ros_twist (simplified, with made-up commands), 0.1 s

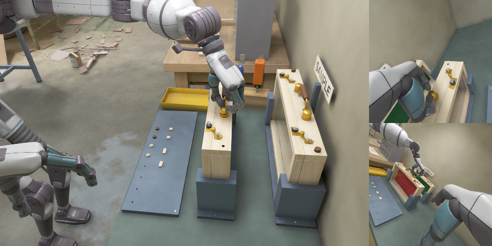R 621 -516 347, 25 15 -96, 84 46 29, 119, tips 21 -14 152, 30 130 154, 6 130 155. L 935 -110 273, -1 1 -100, -77 64 1, 3, tips 23 -42 134, 26 -76 136, 9 -54 93. Base. Camera 952 -830 783, -16 77 -62, 99 15 -6

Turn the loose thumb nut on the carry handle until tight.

right_twist: {linear: {x: 0.000, y: 0.000, z: 0.000}, angular: {x: 0.00, y: 0.00, z: 0.00}}
right_gripper: {position: 0.119}
right_thumb: {thumb_x: 0.000, thumb_y: 0.000, thumb_z: 0.000}
right_index: {index_x: 0.000, index_y: 0.000, index_z: 0.000}
right_middle: {middle_x: 0.000, middle_y: 0.000, middle_z: 0.000}
left_twist: {linear: {x: -0.006, y: -0.005, z: -0.005}, angular: {x: 0.01, y: 0.09, z: 1.40}}
left_gripper: {position: 0.002}
left_thumb: {thumb_x: 0.000, thumb_y: 0.000, thumb_z: 0.000}
left_index: {index_x: 0.000, index_y: 0.000, index_z: 0.000}
left_middle: {middle_x: 0.000, middle_y: 0.000, middle_z: 0.000}
cmd_vel: {linear: {x: 0.000, y: 0.000}, angular: {z: 0.00}}
